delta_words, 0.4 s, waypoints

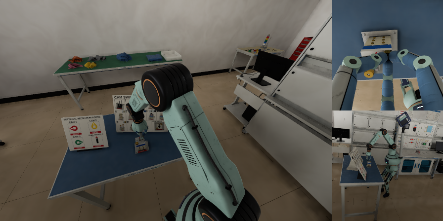R -164 634 443, 0 100 0, 95 0 -30, 5, tips 0 -9 145, 10 5 145, -9 6 145. Base. Camera 748, 0 68 74, 100 0 0

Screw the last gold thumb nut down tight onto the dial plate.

R up 2 cw 6 open 5t500495502i502502501m497501501 B500500500
